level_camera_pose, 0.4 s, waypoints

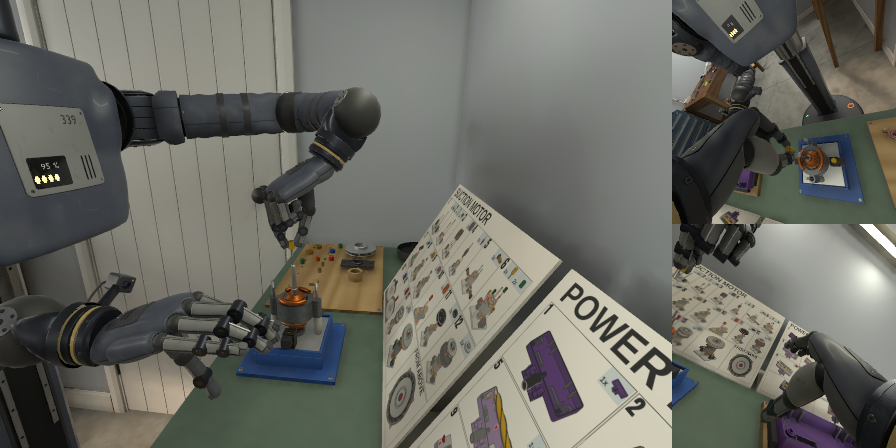R -110 246 313, 77 64 1, 64 -76 -11, 96, tips 15 -12 123, 21 106 124, 4 106 125, -13 107 122, -28 104 102. L -75 173 510, -1 100 1, 96 0 29, 0, tips 15 -36 124, 17 -57 126, 6 -45 63, -10 -43 56, -22 -42 51. Base. Camera 372, 0 28 96, 100 1 0
R472561328577564501564424489096t500500500i500500500m500500500r500500500l500500500 L481543378499600501596500529000t500500500i500500500m500500500r500500500l500500500 B500500500

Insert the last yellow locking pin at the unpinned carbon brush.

R473561328577564502564424489096 L480562367500600500599500490000t501490497i501509497l501501500
